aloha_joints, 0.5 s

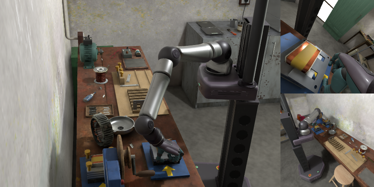R joints -41 82 36 48 -11 82 -130, 309 480 58, 0 -1 -100, -98 -20 1, 26, tips 16 18 107, 16 75 108, 6 44 74, -10 40 66, -22 39 59. Torso joints 736. Base. Camera 387 1650 994, 4 -89 -46, -100 -5 2
[-0.716, 1.426, 0.633, 0.843, -0.184, 1.433, -2.275, 0.27, 0.016, 0.018, 0.107, 0.016, 0.075, 0.108, 0.006, 0.044, 0.074, -0.010, 0.040, 0.066, -0.022, 0.039, 0.059, 0.736, 0.000, 0.000, 0.000]

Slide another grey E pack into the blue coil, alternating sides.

[-0.643, 1.375, 0.628, 0.979, -0.193, 1.376, -2.296, 0.27, 0.016, 0.018, 0.107, 0.016, 0.075, 0.107, 0.006, 0.043, 0.073, -0.010, 0.040, 0.066, -0.022, 0.039, 0.059, 0.736, 0.000, 0.000, 0.000]
